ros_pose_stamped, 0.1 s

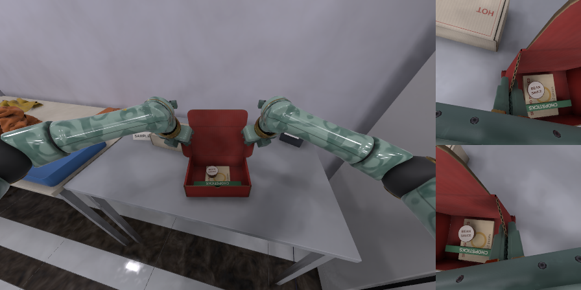R 602 -126 190, 51 14 -85, 28 -96 1, 2. L 603 126 189, 51 -14 -85, -28 -96 -1, 2. Base. Head 0 40. Camera 166 0 547, 76 0 -65, 0 -100 0
right_pose: {position: {x: 0.6024, y: -0.1259, z: 0.1902}, orientation: {x: -0.952, y: -0.134, z: -0.271, w: 0.035}}
right_gripper: {position: 0.0022}
left_pose: {position: {x: 0.6033, y: 0.1263, z: 0.1889}, orientation: {x: 0.952, y: -0.138, z: 0.271, w: 0.036}}
left_gripper: {position: 0.0022}
base: {forward: 0.0000, left: 0.0000, turn_left: 0.000}
head: {pan: -0.001, tilt: 0.701}

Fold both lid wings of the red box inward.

right_pose: {position: {x: 0.5896, y: -0.1132, z: 0.1851}, orientation: {x: -0.948, y: 0.000, z: -0.319, w: 0.002}}
right_gripper: {position: 0.0003}
left_pose: {position: {x: 0.5903, y: 0.1147, z: 0.1835}, orientation: {x: 0.948, y: -0.002, z: 0.319, w: 0.002}}
left_gripper: {position: 0.0000}
base: {forward: -0.0001, left: 0.0000, turn_left: 0.000}
